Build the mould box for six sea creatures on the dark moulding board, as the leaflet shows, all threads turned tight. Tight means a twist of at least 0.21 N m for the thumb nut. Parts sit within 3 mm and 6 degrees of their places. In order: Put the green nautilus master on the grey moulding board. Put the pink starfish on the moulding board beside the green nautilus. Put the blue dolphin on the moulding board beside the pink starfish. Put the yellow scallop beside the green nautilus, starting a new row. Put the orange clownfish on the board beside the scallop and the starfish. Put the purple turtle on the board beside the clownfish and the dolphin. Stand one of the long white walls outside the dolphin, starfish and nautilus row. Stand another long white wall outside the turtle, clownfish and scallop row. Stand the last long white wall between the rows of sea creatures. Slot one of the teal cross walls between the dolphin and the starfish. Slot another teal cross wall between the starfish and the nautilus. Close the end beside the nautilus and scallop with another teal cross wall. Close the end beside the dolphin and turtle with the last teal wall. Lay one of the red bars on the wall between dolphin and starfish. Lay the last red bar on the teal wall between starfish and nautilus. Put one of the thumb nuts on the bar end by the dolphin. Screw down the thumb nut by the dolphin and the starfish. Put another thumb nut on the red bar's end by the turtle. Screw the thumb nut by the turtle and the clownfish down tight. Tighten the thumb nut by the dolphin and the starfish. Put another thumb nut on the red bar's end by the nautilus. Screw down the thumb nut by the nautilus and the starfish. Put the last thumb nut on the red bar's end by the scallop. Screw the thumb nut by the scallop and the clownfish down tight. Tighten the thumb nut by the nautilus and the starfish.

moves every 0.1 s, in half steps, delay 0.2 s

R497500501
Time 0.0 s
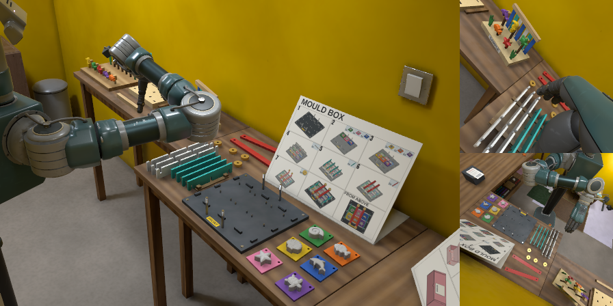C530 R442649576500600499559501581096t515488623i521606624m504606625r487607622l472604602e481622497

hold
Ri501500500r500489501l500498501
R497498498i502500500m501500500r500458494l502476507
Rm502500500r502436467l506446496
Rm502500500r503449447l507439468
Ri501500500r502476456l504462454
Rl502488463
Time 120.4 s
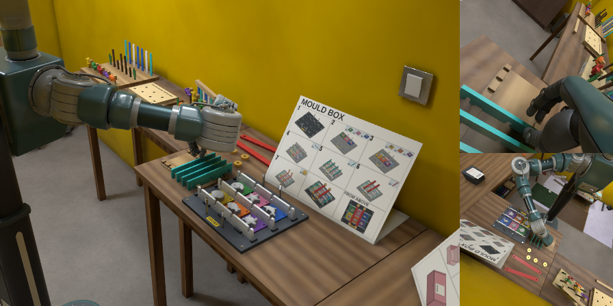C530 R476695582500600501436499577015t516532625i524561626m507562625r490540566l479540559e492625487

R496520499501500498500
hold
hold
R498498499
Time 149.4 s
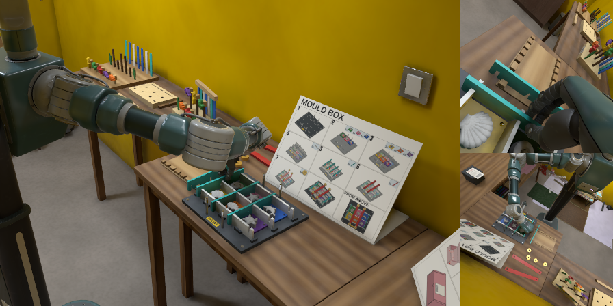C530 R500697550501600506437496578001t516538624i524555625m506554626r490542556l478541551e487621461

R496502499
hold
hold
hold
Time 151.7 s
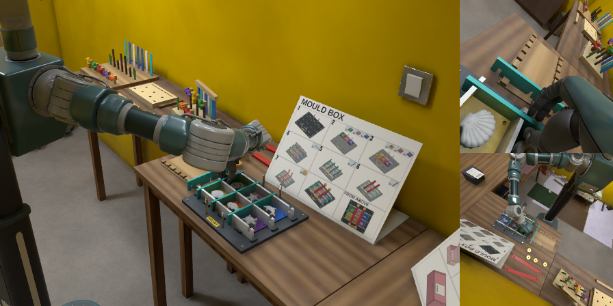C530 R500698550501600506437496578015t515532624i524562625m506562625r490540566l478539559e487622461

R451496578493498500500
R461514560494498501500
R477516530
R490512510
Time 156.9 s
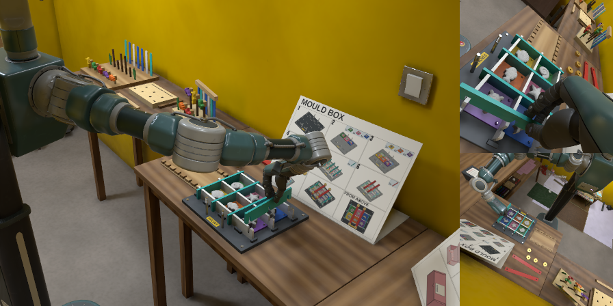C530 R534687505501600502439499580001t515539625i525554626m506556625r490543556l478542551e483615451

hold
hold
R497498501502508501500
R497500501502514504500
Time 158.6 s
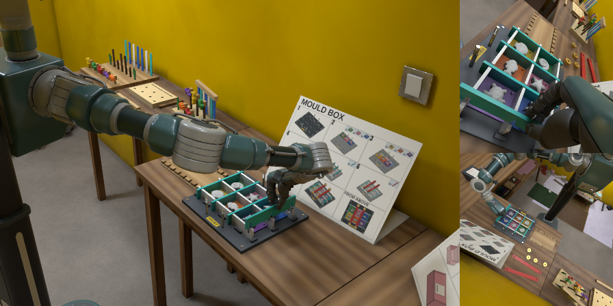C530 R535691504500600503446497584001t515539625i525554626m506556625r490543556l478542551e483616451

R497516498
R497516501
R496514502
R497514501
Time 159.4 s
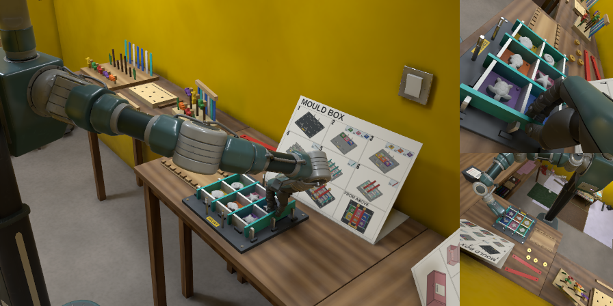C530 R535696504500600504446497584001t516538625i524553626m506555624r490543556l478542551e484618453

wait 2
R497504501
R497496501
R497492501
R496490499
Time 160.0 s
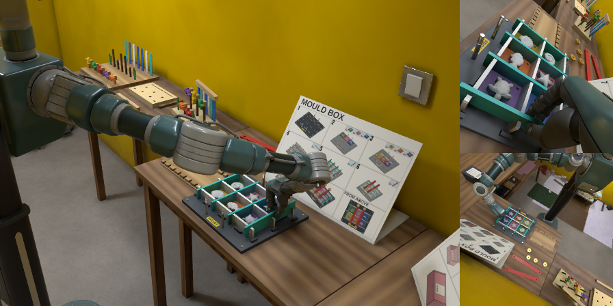C530 R535697504500600504446497584001t516538625i524553626m506555624r490543556l478542551e484619453

hold
hold
hold
Rt502516494
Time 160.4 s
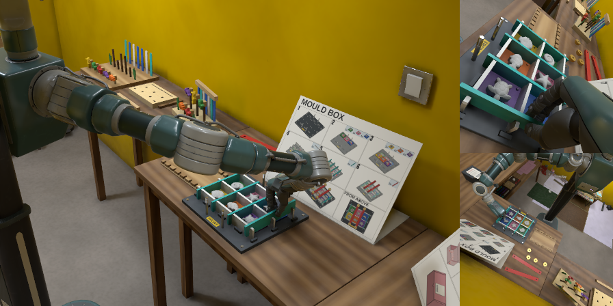C530 R535696504500600503446497584001t516538625i524554626m506555625r490543556l478542551e483618452

hold
R498498499
R498500499
R498500499
R498500499
R498502499
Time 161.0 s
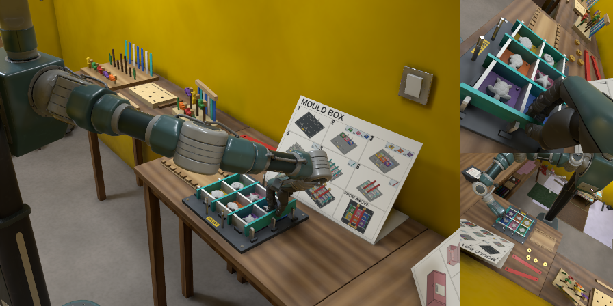C530 R535696504500600503446497584001t516538625i524554626m506555625r490543556l478542551e484618453

hold
R497504498
R497506498
R497508498
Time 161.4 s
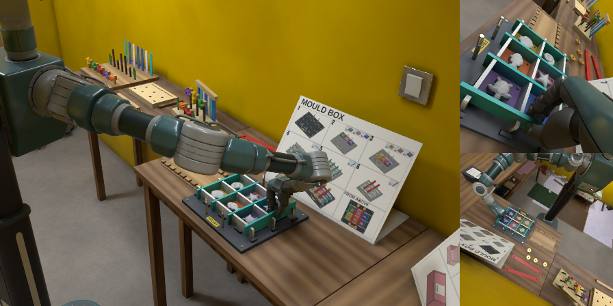C530 R535696504500600503446497584001t516538625i524554626m506555625r490543556l478542551e484618453

R497510501t501516495
R497512501
hold
hold
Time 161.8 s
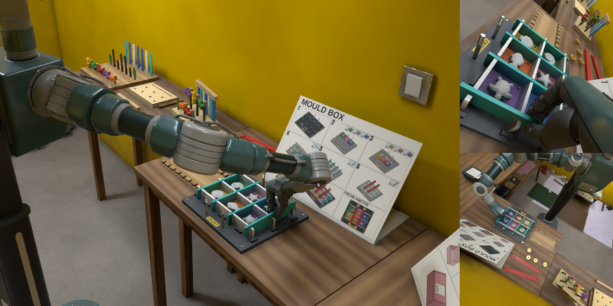C530 R535697504500600504446497584001t516538625i524554626m506555624r490543556l478542551e484619453

R498504499
R498498499
R497496501
R497494501
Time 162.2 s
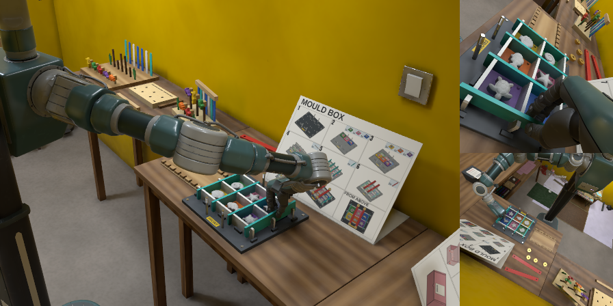C530 R535697504500600504446497584001t516539625i524554626m506555625r490543556l478542551e484619453

hold
hold
hold
hold
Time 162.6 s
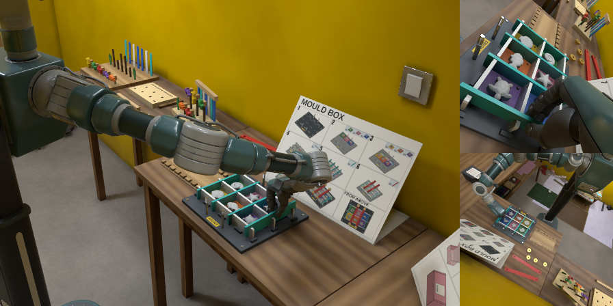C530 R535696504500600503446497584001t516538625i524554626m506555625r490543556l478542551e484618453

hold
R497496498
R498496496
hold
R498500499
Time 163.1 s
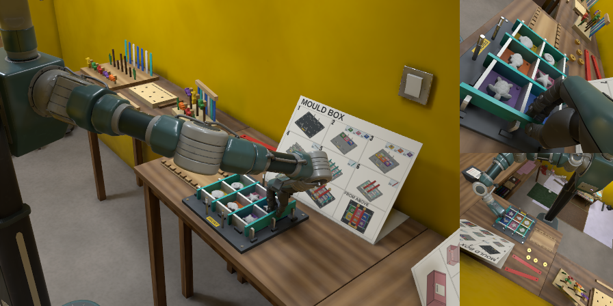C530 R535696504500600503446497584001t516538625i524554626m506555625r490543556l478542551e484618453

R498502499
R498502499
R498504499
R498506499
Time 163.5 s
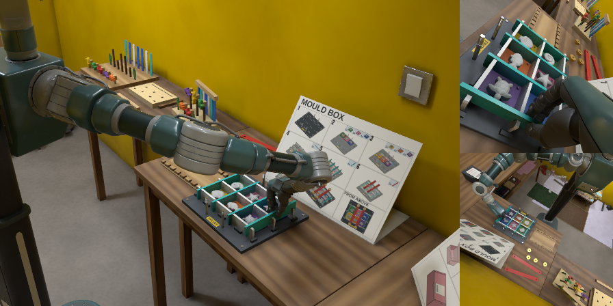C530 R535696504500600503446497584001t516539625i524554626m506555625r490543556l478542551e484618453

R497510498
R498510499
R498510499
hold
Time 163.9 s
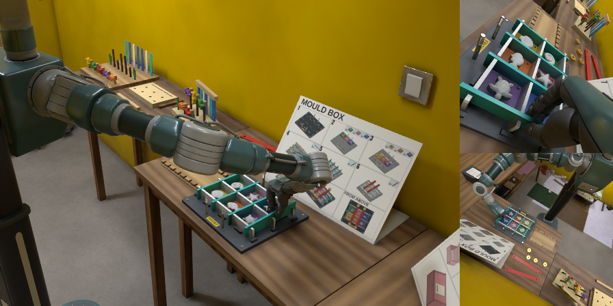C530 R535697504500600504446497584001t516539625i524554626m506555625r490543556l478542551e484619453

Rt500516494
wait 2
R498504499
R498498499
R498494499
R498492499
hold
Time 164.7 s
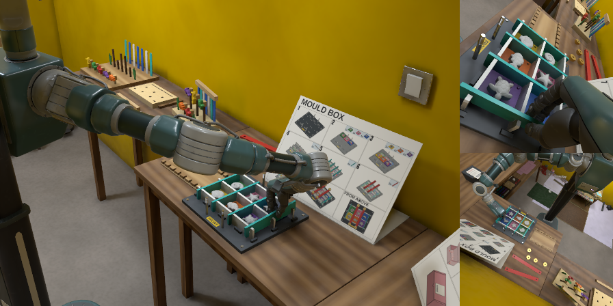C530 R535697504500600504446497584001t516539625i524554626m506556625r490543556l478542551e484619453

hold
hold
hold
R499498497
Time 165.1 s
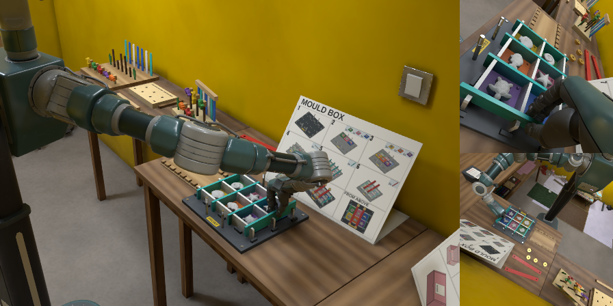C530 R535696504500600503446497584001t516539625i524554626m506556625r490543556l478542551e484618453

hold
hold
R499500497
R499502497
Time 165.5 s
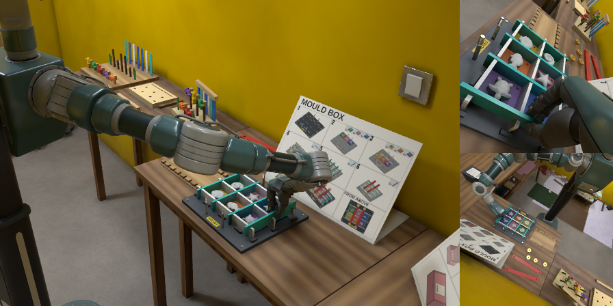C530 R536696504500600503446497584001t516539625i524554626m506556625r490543556l478542551e484618453

hold
R498504496
R498508496
R498510496
R499510497
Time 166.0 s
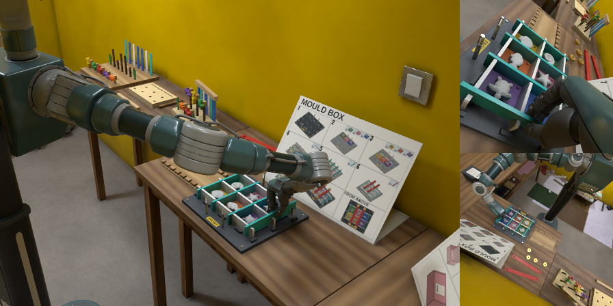C530 R536696504500600504446497584001t516539625i524554626m506556625r490543556l478542551e484619453

R499510497
R499510497
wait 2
R499504497
R499498497
R499494497
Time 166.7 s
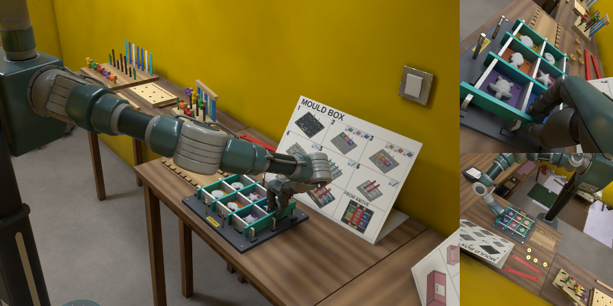C530 R535697504500600504446497584001t516539625i524554626m506556625r490543556l478542551e484619453

R499494497
R499494497
hold
hold
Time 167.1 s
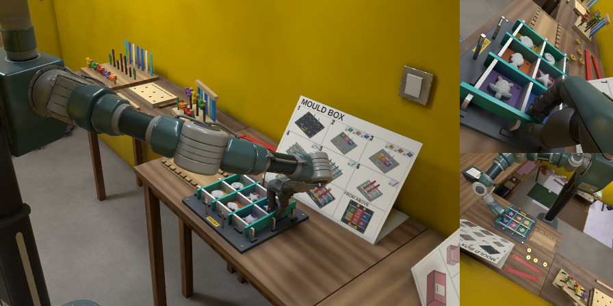C530 R536696504500600503446497584001t516539625i524555626m506556625r490543556l478542551e484619453

R497496501497498501500
R496496502496496499500
R496496502494496498500
R496496502493496495500
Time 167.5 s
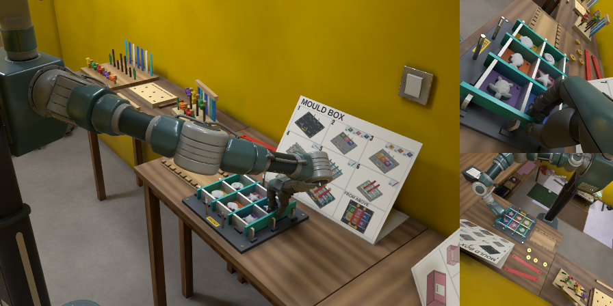C530 R536696503500600503446497584001t516539625i524555626m506556625r490543556l478542551e484619453

R496496502
R494498501498498499500
R496498499
hold
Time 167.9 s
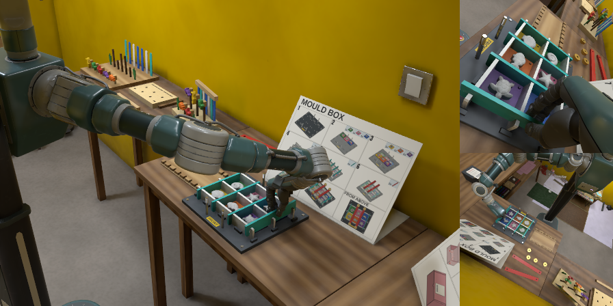C530 R535696504501600499444501583001t516539625i524555626m506556625r490543556l478542551e484618453

hold
R497498501502498501500
R496498499502496504500
hold
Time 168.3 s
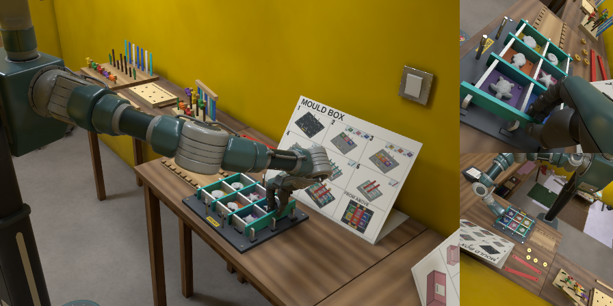C530 R535696504501600499443501582001t516539625i524554626m506556625r490543556l478542551e484618453

R496500502
R496502502498500503500
R497504501497500505500
R500506500495500507500
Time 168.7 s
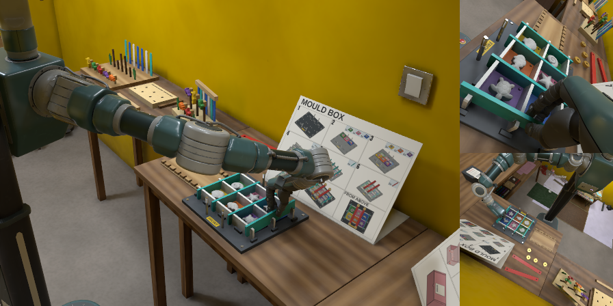C530 R535696504499600500442499581001t516539625i524554626m506556625r490543556l478542551e484619454

R499506502
R497502501496500502500
hold
hold
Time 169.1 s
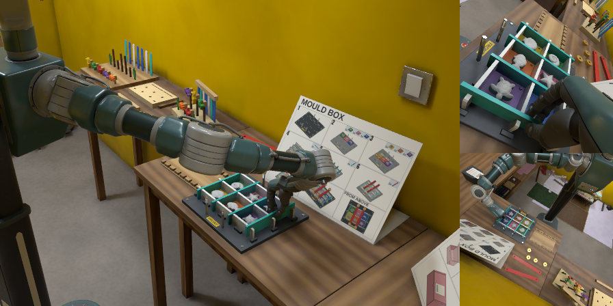C530 R535698504495600498442499582001t516539625i524554626m506556625r490543556l478542551e486621457

R497498501
hold
R497500501
R497502501499500502500
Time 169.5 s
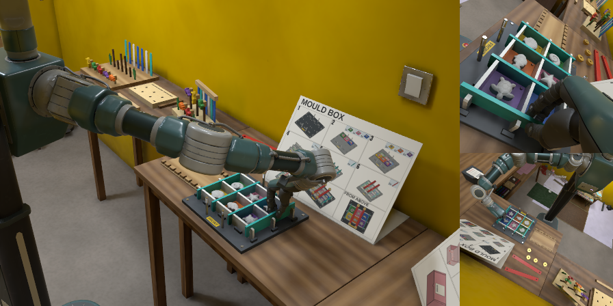C530 R535698504495600497442500582001t516539625i524554626m506555625r490543556l478542551e486621458

R497504498
R498506499
R496506499499498502500
R496508499
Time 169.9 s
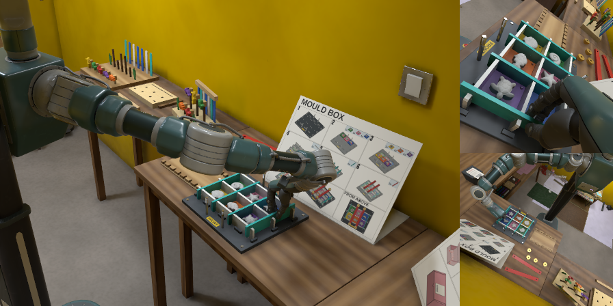C530 R535698504494600496442500582001t516539625i524554626m506555625r490543556l478542551e486622459

R496506499
hold
R497502501498500499500t500516494m500496498
hold
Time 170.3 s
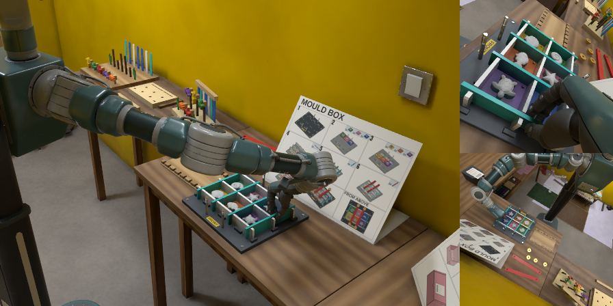C530 R535700504493600496442499581001t516539625i524554626m506555624r490543556l478542551e486623460

hold
R496500499
R496498499
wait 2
Rt500508497i499495498m500498499
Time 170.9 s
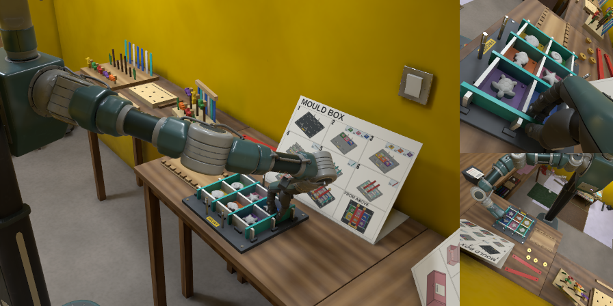C530 R535700504493600495442500581001t516539625i524554626m507555624r490543556l478542551e486623460

Rt500501500i500499500m500499500
Rt500499500i500501500m500501500
Rt500499500i500502500m500502500
Rt500498500i500502500m500503500
Rt500498500i500503500m500504500
Rt500495500i499507500m500508501r500498504l501498502
Ri499505499m500509501l500499503
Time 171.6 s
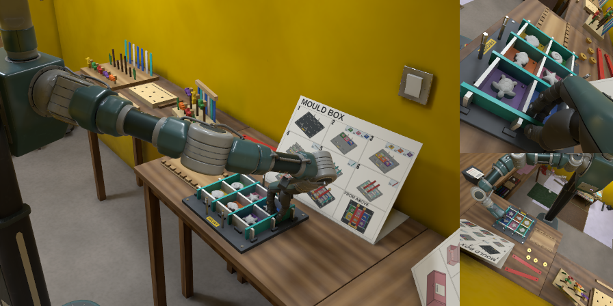C530 R535700504494600495442500581005t516536625i525556626m507557624r490543556l478542551e486623460

Rm500510502r500498507l501498505
Rt499499499m499510502r500499505l500499503
Rm499509503r500500504
Rm500509503r500500502l500500502
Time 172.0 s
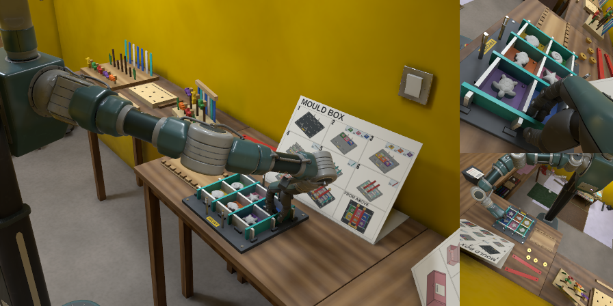C530 R535699504494600495442500581015t516532625i524562625m506561623r490541560l478541554e486623459

Rm500508504r500500502
Rm500508504r500500502
Rm500509504r500500502l500500502
R495498504t500496500i500504500m500514503
R493480510500504500500t500491500i500509500m500521502
R488460521500508500500m501522502l501499501
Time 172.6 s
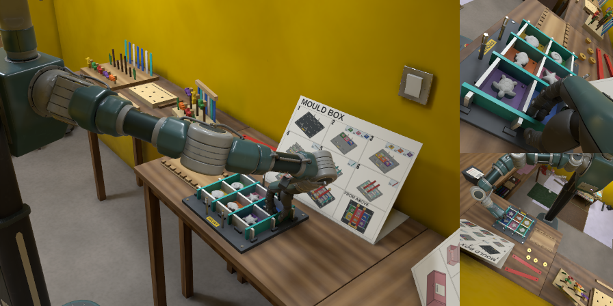C530 R536699504494600495442500581016t515532624i524562625m506563624r490540565l478540558e486623459

R478448553499522497500m501512501
R466446584499538494500m500494499
R457452607499548494500m500488499
R454454615500552493500m500489499
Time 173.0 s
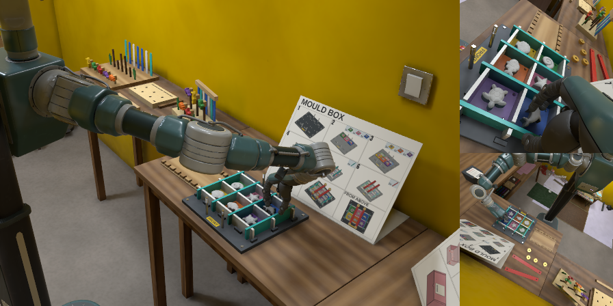C530 R534693509493600496447500585039t515523624i524571625m506584626r490540566l479539560e485620456

R455458617500552493500
R457462618502554494500
R464474621502556494500
R471490626501556496500e522510545
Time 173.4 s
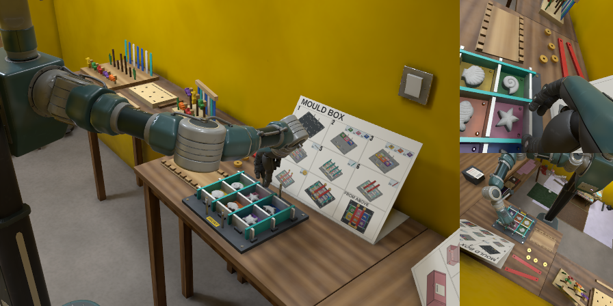C530 R526684531496600496479503598034t515522624i524571625m506572625r490540566l479539560e483616451

R484510628502556497500
R494524627503556495500
R499538624503554495500
R502540623502554494500
